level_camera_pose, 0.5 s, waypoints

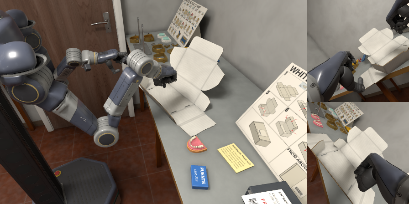R 33 471 704, 14 98 16, 60 -21 77, 0, tips 21 44 80, 17 48 125, 6 44 74, -10 40 66, -22 39 60. L -161 470 884, 60 77 22, -72 64 -27, 32, tips 16 -14 109, 16 -79 109, 6 -43 75, -10 -40 66, -22 -39 59. Base. Camera 598, -2 62 78, 100 3 0
R508618426514598516560479577000t500500500i500500500m500500500r500500500l500500500 L460617471560577522428564473032t500500500i500500500m500500500r500500500l500500500 B500500500

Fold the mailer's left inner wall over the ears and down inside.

R502615422519597514579476556000t500500501l501499501 L460618471l500500499
